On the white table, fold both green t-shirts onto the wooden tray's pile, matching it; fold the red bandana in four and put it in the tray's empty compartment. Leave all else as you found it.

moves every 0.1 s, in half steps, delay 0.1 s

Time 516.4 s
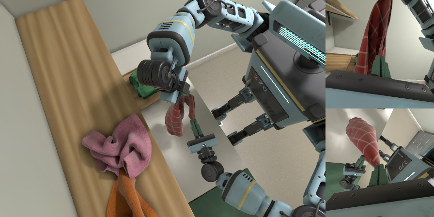C570 R526648318549586513531468590002e537610378 L536685304468501595595501532002e612652214

R505506498481510511500 L516490479479490508500e529450485
R503508499479512512500 L516490476476488509500e534450485
R504504497479512512500 L514488476475488506500
R504504497479512512500 L513488477475490506500
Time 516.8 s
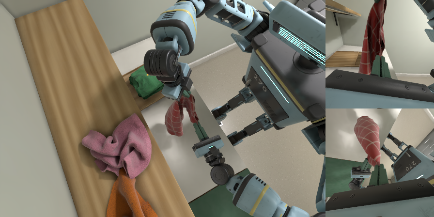C570 R527649318542591498540483590002e536607389 L539683299461513591592511538002e618642211

R504506497478512514500 L513488477476490509500
R503506499479512512500 L512488479476488509500
R501506498479512512500 L512486479477488507500
R502506496479512512500e509494551 L509484480475490506500e527446504
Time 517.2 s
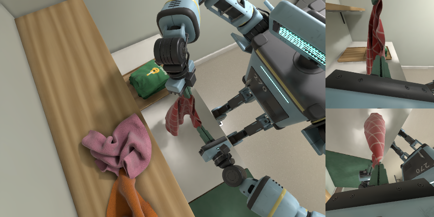C570 R528651317532593481548501587002e537606400 L542681294452526584587524542002e626634208

R504506497479512512500 L509484480475490506500e524442509
R503506499479512512500 L509484480477488507500e526444510
R503506499478512514500e502512552 L509484482476488509500
R503508499479512512500e497522549 L508484484474490508500
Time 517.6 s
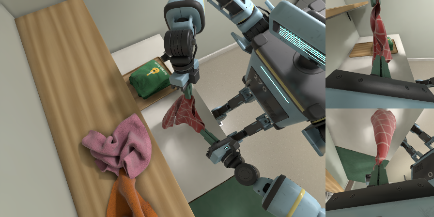C570 R528652317521591464555520581002e538605411 L544677289444538574582536544002e632622210

R501508498479514512500e500518547 L508482484475490506500
R501508498479514512500 L508482484477488507500
R504508497479512512500e505514540 L508482484477488507500
R504506497479512512500e500524538 L506478483476488509500
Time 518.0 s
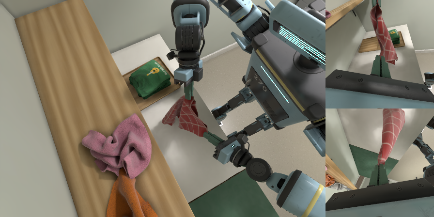C570 R529654316508585448560537571002e539608421 L546673286436547561576548543002e637613212

R503506499478512514500e498528537 L505478485476488509500e519470516
R503506499478512514500e500524533 L503478488477490507500e517476510
R504506497479512512500 L502480490477490507500e513480510
R504508497479512512500e503518526 L502478492476488509500e509486509
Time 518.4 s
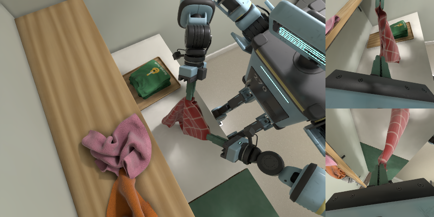C570 R529656316495576435561554559002e539614428 L547669283429552547570559540002e641606215

R503508499479512512500e500524524 L502478492474488508500e506492505
R503506499479512512500e500520520 L501476494477488507500e503492504
R504508497479512512500e497522516 L501478494477488507500e497494505
R504508497479512512500e491534514 L499480493476488509500e493496506
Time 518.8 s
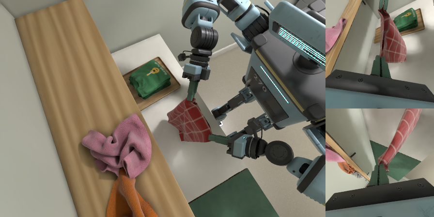C570 R530657315483564425560567544002e539617434 L548664281422555531563570534002e643604217

R504508497481510513500e484548510 L501482494477490507500e491496505
R504504497484508510500e478564505 L500482496482492505500e491496505
R500502500488508507500e477570502 L499488497487494505500e492498503
hold
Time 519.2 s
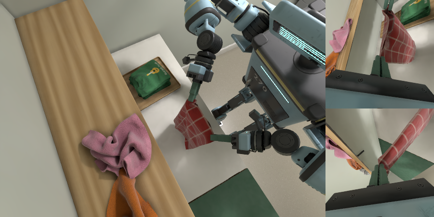C570 R531658315472551419556577530002e536627436 L548659280418555516557578527002e642602218

R497500501
hold
hold
hold
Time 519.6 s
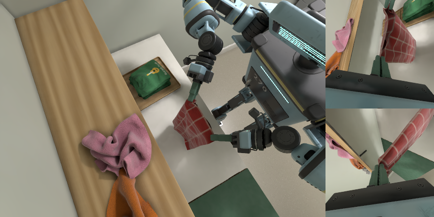C570 R531659315469549418555579526002e535633436 L548659279417554513555579525002e641603218

hold
hold
hold
hold
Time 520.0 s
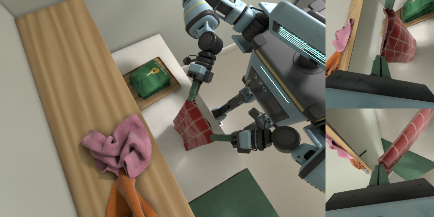C570 R531659315469549418555579526002e535633436 L547659279417554513555579526002e641603218

hold
hold
hold
hold
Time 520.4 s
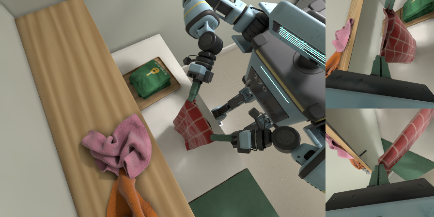C570 R531659315469549418555579526002e535633436 L548659279417554513555579526002e641603218

hold
hold
hold
hold
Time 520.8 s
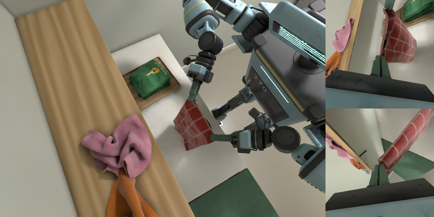C570 R531659315469549418555579526002e535633436 L548659279417554513555579526002e641603218

hold
hold
hold
hold
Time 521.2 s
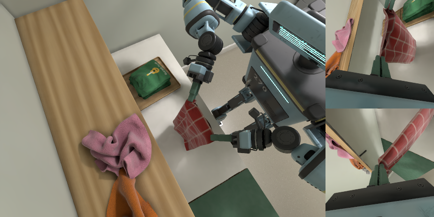C570 R531659315469549418555579526002e535633436 L548659279417554513555579526002e641603218

R503500499501500498500 L502500501502500496500
R506502501501500494500 L504500502503500493500e501502498
R510502502502500490500 L507500503504500491500e503506495
R513502506506500487500 L511502505505500489500e504504497
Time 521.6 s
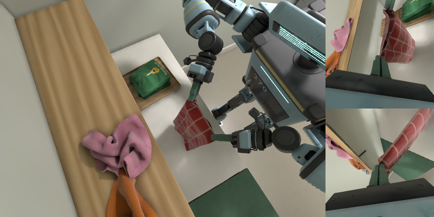C570 R531659315470550418557578527002e535632436 L548659280418556514558577526002e641602218

R513500506506500487500 L514502504506500487500e505502498
R514500507506500487500 L514500507506500487500e505502498
R516502508506500487500 L516502508506500487500e504504497
R516504508506500487500 L516504508506500487500e502506496
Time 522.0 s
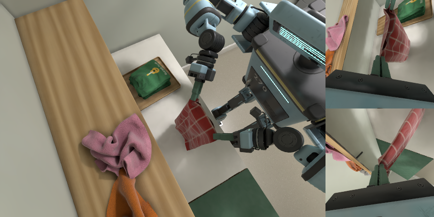C570 R534659316475554420563572529002e535630436 L550659281423561516563572529002e642603217

R518502509505500489500 L518502509506500487500e503506495
R518504509506500487500 L520504509506500487500e501508494
R518504509506500487500 L520504509506500487500e501510494
R520506509506498487500 L520506509506500487500e499510493
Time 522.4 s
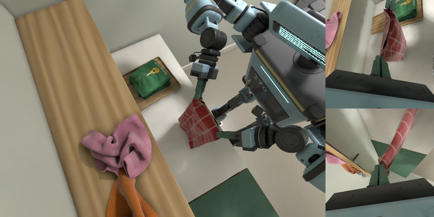C570 R538660318480561423570563532002e536629436 L554660283429568519570563533002e643605216

R522510510506498487500 L522508510506500487500e499512493
R524510511507500486500 L524510511504500486500e497512492
R525518512507500486500 L525520512507500486500e493522488
R522522510505500489500 L522522510505500489500e489528486
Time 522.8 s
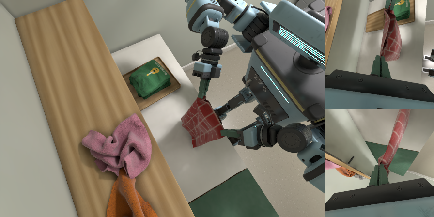C570 R543662320487566426576555535002e536629437 L559662285436574522576555535002e642607214

R507528503 L507528503503500493500e483532485
R491530496 L491528496e481528489
R480526491501500498500 L480526491
R475526488 L475526488
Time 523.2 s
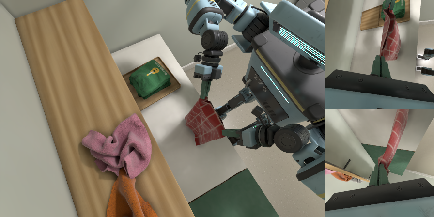C570 R545667321490568427578550536002e536631437 L561667286440577524579550537002e639613212

R473520487 L473522487
R471518486 L471518486
R469516486 L471514486
R469514486 L469514486
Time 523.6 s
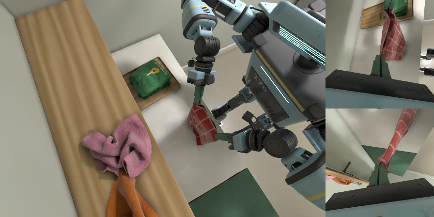C570 R539672318491568428579549537002e534633435 L555672283441577524579549537002e636616211

R471516486499502502500 L469516486
R473518487 L471518486499500502500e486506502
R473518487499500502500 L473518487
R472518489499500502500 L473516487498500504500
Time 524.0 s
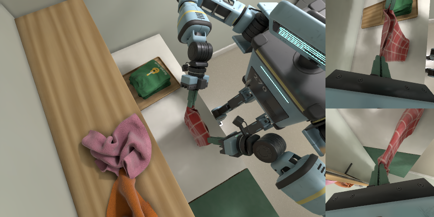C570 R533675315490568427579550536002e532635432 L549675280440577524579550536002e632619211

R472518489498500504500 L475518488
R476516489498500504500 L478516490500500504500
R484512492 L484512492
R489508495499500502500 L487508494499500502500
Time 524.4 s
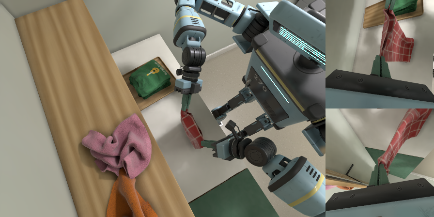C570 R527679313489567427577552536002e531638430 L543679278439575523578552536002e630621211

hold
hold
R500500500
hold
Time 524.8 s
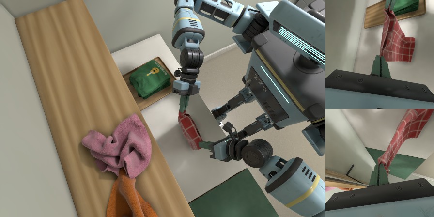C570 R525680312488567427577553536002e530639430 L542680277438575523577553536002e629622211

hold
hold
hold
hold
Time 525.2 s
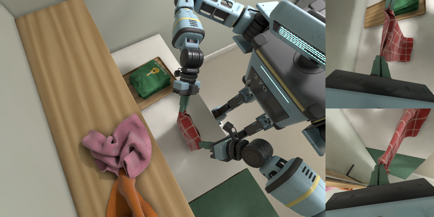C570 R525680312488567427577553536002e530639430 L542680277438575523577553536002e629622211

hold
hold
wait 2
R500498500
R502492501 L502494501
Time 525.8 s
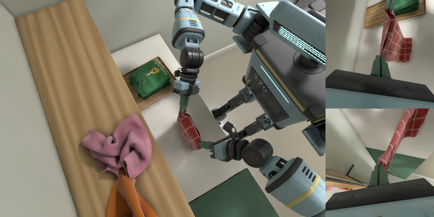C570 R525680312488567427577553536002e530639430 L542680277438575523577553536002e629622211

R504482502 L504484502
R505472503 L507474503
R509466504 L509466504e514478504
R511466505e506478505 L512464503
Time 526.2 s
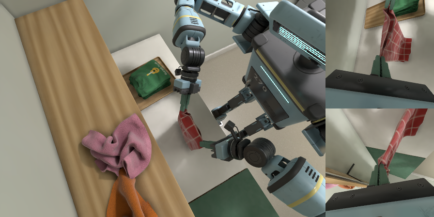C570 R526677312488567426577553536002e531637430 L543677277438575523577553536002e630621211

R513464506 L513464506
R514462507 L514464507
R516464508 L514464507
R516464508 L516464508
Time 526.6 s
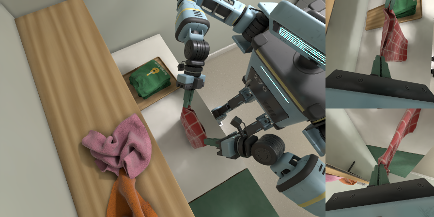C570 R529669314488567427577553536002e532633431 L545669278438575523577553536002e633616212

R518466509 L518466509
R522472510 L522474510
R525482512501500498500 L524482511
R529488514502500496500 L529486514502500496500
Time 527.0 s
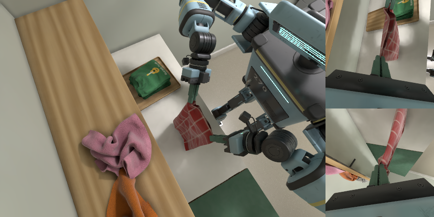C570 R532663315488567426577553536002e534630433 L549663280438575523577553536002e636614212

R531490514503500495500 L533488515503500495500e507506494
R534494516503500493500 L534494516503500493500
R536496517504500491500 L535498514504500491500
R536500517505500489500 L536500517504500491500
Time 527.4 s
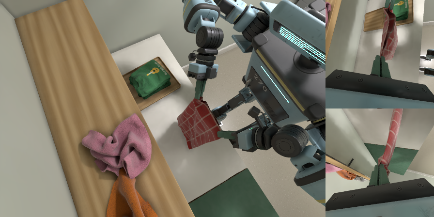C570 R539660319490568428579550536002e535629435 L556660283440576524579550537002e638614211

R534500516504500491500e507492508 L534500516504500491500
R531504514504500491500e507490508 L531504514504500491500
R528506511504500491500 L527506513504500491500
R523506508503498493500 L522504510503500493500
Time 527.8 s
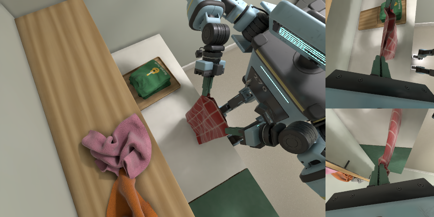C570 R547660322495571430582543538002e537628437 L563660287445579527582543538002e640614211

R514506507503498495500 L516506508501500494500
R507504503
R504502502
L500500500
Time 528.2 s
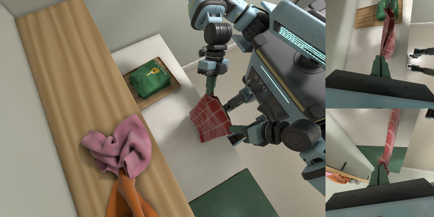C570 R550661323498572431583539539002e537628437 L567661288449581527583540539002e640613211

hold
hold
hold
hold
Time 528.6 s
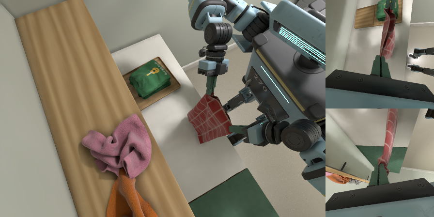C570 R550661324498572431583539539002e537628437 L567661288449581527583540539002e640613211

hold
hold
hold
hold
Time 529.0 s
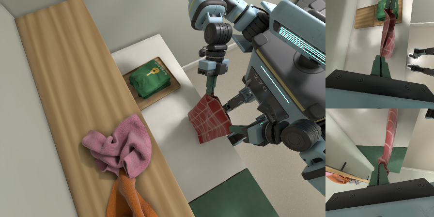C570 R550661324498572431583539539002e537628437 L567661288449581527583540539002e640613211

hold
hold
hold
hold
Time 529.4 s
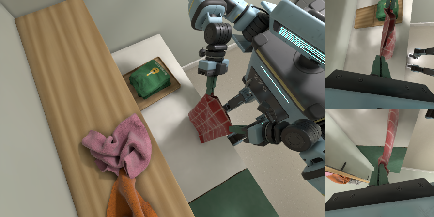C570 R550661324498572431583539539002e537628437 L567661288449581527583540539002e640613211

hold
hold
hold
hold
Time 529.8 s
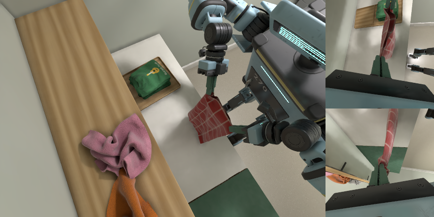C570 R550661324498572431583539539002e537628437 L567661288449581527583540539002e640613211

R496504500502502501500 L496508498503500499500
R492512498 L493514497
R487518494 L487520494
R484522492 L484520492
R478520490 L478520490
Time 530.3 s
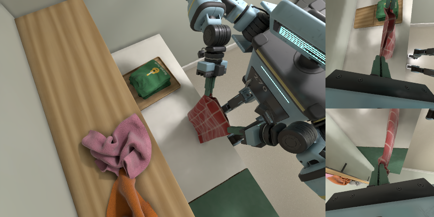C570 R549663323497573432584539539002e536628436 L565663288449581528583539539002e639615210

R475518488 L476516489499500502500
R473514487499500502500 L475514488e490504502
R473512487498500504500 L473514487499500502500e491504500
R472510489 L473512487498500504500e492506498
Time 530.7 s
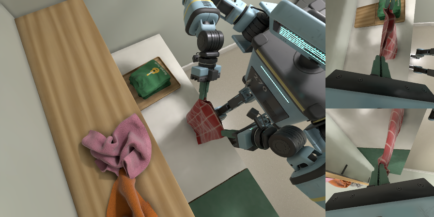C570 R544667321497573431583539539002e535631435 L560667285448581528583539539002e637617210

R473510487498500504500 L470510488498500504500
R471510486497500505500 L471510486498500504500
R471510486497502505500 L473510487497500505500
R473508487496502505500 L473508487497500505500
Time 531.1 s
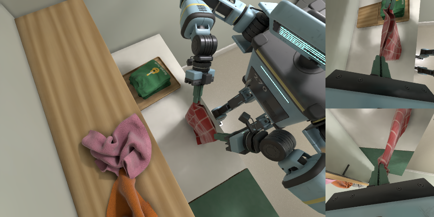C570 R538670318495572430582542538002e533633433 L554670283447580527582542538002e634618210

R473510487497500505500e496500494 L473510487497500505500
R472512489497500505500 L473510487497500505500
R473510487497500505500 L473512487497500505500
R473512487497500505500 L473514487497500507500
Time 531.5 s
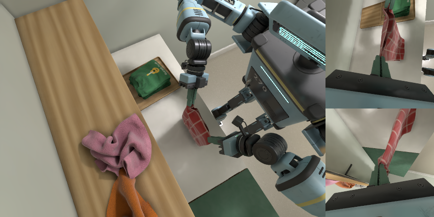C570 R532672315492570429580546537002e532633431 L548672280444578526581546537002e632620210

R473514487497500505500 L475516488498500508500e490508502
R476516489497500505500 L476516489499500506500e493504501
R478518490497500507500 L476516489497500505500
R480518491 L480518491497500505500
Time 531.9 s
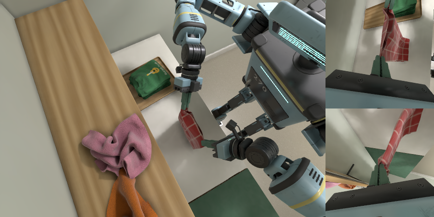C570 R526675313490568428579550536002e531636429 L543675277440576525578550537002e630622210

R482520491497502505500 L484518492497500505500
R487516494 L487514494
R493510497498500504500 L491510496498500504500
R495504497 L495506497
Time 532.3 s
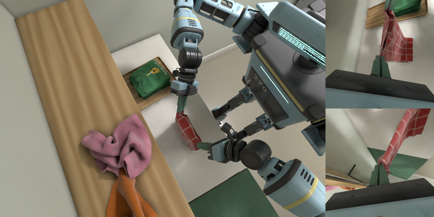C570 R522679311487567427577554535002e530638428 L539679275437574523577553535002e628624210

R498502499
hold
hold
hold
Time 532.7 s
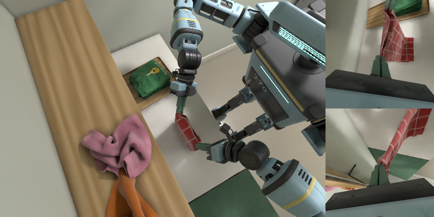C570 R522679311486566426576555535002e530638428 L538680275437574523576555535002e628625210

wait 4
R490506498498498499500 L493506497500498500500
R481516493497496501500 L486514493499496502500
R470526488498496504500 L476524491498496504500
R465530486497496505500e493512486 L469530490497496505500
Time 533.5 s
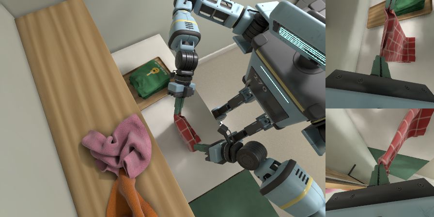C570 R519682310487565425575555536002e529640428 L536681274436573521575555536002e627626210

R461534484497496505500e492514483 L467534486497496505500
R461534484497496505500e493516488 L467534486497496505500
R461536484497498505500e491520481 L467536486497496505500
R461534484496498505500e492520483 L468534487497496505500
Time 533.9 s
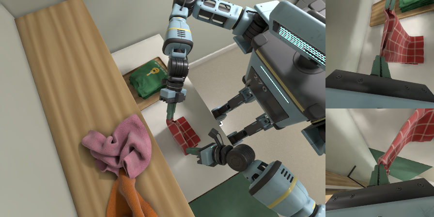C570 R511689306487564424572559537002e528643424 L529689272433571518572559537002e622630211

R463534485496496505500 L469534486498496504500
R464536483498496504500 L467536485498496504500
R464534483498498504500 L467534485498496504500
R464536483498498504500 L470536484498496504500e478522509
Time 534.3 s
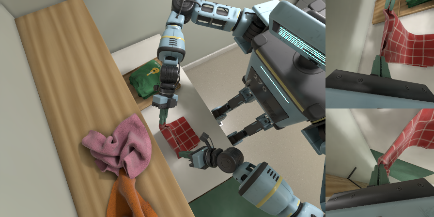C570 R503696303488562423569561538002e526647420 L522696269430570515569561538002e617635212

R466536484498498504500 L471538486498496504500
R467538485498498504500 L471538486
R471540486499498502500 L473540487499498502500
R471540486499498502500 L475540488498498504500
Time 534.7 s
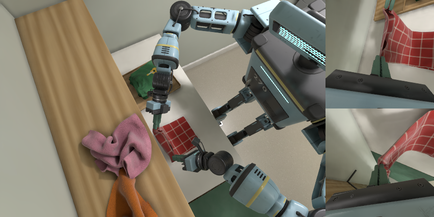C570 R496705299488561422567563539002e525653415 L516705265429569513567563539002e613641214

R475538488 L477538487
R478536490499500502500 L481534489499498502500
R484526492 L486526493
R489520495 L491520496
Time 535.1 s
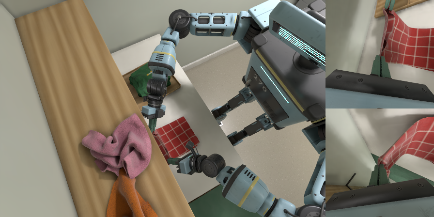C570 R491713297488561421566564539002e524660410 L511712263427568512566564539002e610647215

R495510497 L495510497e493500506
R498504499
hold
hold
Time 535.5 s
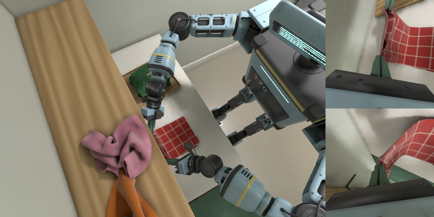C570 R490714296488560421566564539002e524662409 L510714263427568511566564540002e609648216

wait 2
R502500501 L502500501
R509504504500498500500 L509504504499498497500
R519510511 L519510511498496495500
R531516519500498500500 L532516522499496493500
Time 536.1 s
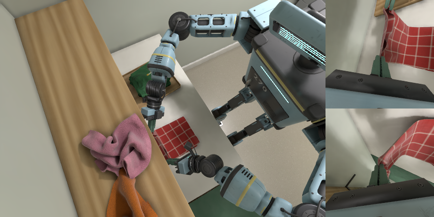C570 R491715297488560421566564539002e524662409 L511715263428568511566564540002e609648216

R541522526e503488526 L540522528499496493500
R545524528501498498500 L545524528499496493500
R543526527 L543526527499496493500
R543528527 L543528527499496493500
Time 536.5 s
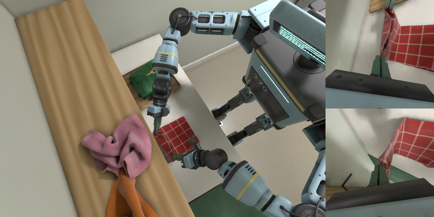C570 R498719301489561421566564540002e525660415 L519719268431572508568561541002e609650216

R541528526 L543530527501494494500e497516501
R541530526500498500500 L541530526500494496500
R539532525 L541532526499496493500
R537532524500498500500e512526526 L541532526499496493500
